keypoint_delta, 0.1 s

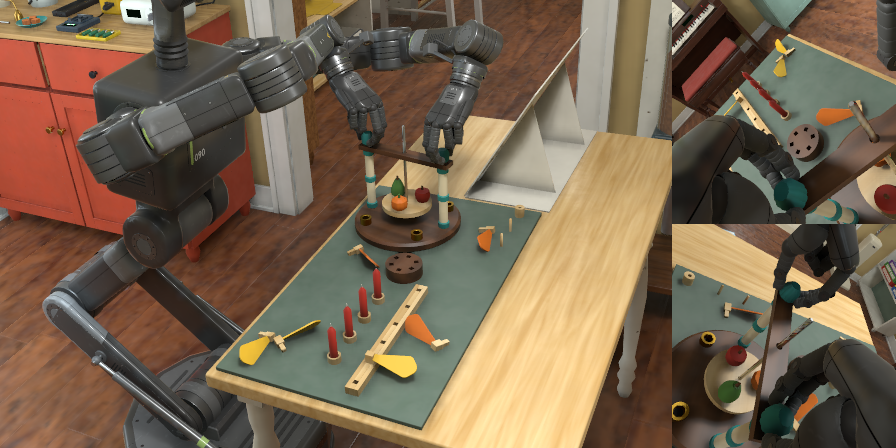R 4 759 1598, 0 100 0, 63 0 -77, 20, tips 14 27 124, 23 63 125, 6 62 125, -10 42 57, -22 42 51. L 147 759 1496, 0 100 0, 65 0 76, 20, tips 14 -29 124, 24 -64 126, 7 -63 125, -9 -41 58, -21 -41 52. Base. Camera 955, -4 52 86, 100 8 0

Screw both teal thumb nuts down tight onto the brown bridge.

R500500499508499490489499512t503512497i499496499m500496498r500500500l501499501 L499500500492499489511499512t500492498i499506498m500505498r499499499l500500499 B500500500
